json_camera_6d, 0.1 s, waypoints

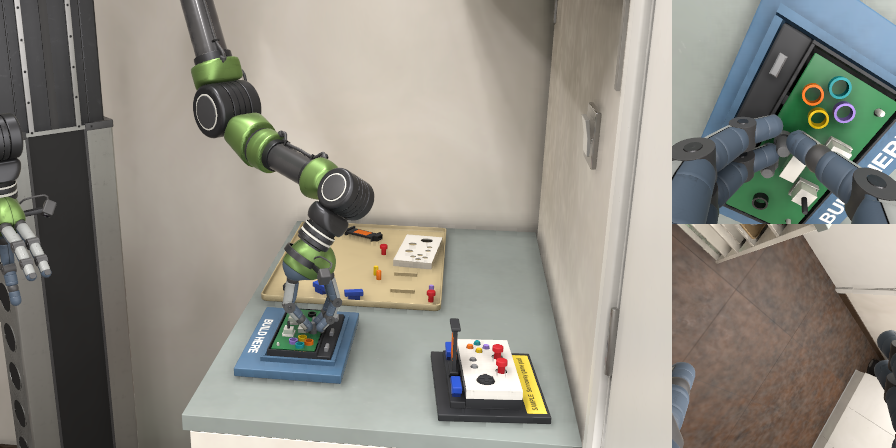R -493 95 1371, 36 92 -16, 52 -34 -78, 126, tips 0 -75 146, 12 74 147, -12 74 147. L -39 171 1504, 5 94 34, -96 14 -24, 3, tips 0 11 146, 12 -10 146, -12 -10 147. Base. Camera 1534, 0 -95 -32
{"right": {"position": [-0.493, 0.095, 1.371], "rotation": [0.772, -0.201, 0.603, 0.521, -0.345, -0.781], "gripper": 0.126, "thumb": [0.000, -0.075, 0.146], "index": [0.012, 0.074, 0.147], "middle": [-0.012, 0.074, 0.147]}, "left": {"position": [-0.039, 0.171, 1.504], "rotation": [0.273, 0.310, -0.911, -0.961, 0.139, -0.240], "gripper": 0.003, "thumb": [0.000, 0.011, 0.146], "index": [0.012, -0.010, 0.146], "middle": [-0.012, -0.010, 0.147]}, "base": [0.000, 0.000, 0.000]}

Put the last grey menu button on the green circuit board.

{"right": {"position": [-0.493, 0.095, 1.372], "rotation": [0.772, -0.200, 0.604, 0.521, -0.345, -0.781], "gripper": 0.126, "thumb": [0.000, -0.075, 0.146], "index": [0.012, 0.074, 0.147], "middle": [-0.012, 0.074, 0.147]}, "left": {"position": [-0.039, 0.170, 1.503], "rotation": [0.272, 0.317, -0.908, -0.961, 0.135, -0.241], "gripper": 0.002, "thumb": [0.000, 0.011, 0.145], "index": [0.012, -0.010, 0.146], "middle": [-0.012, -0.009, 0.147]}, "base": [0.001, 0.000, -0.001]}
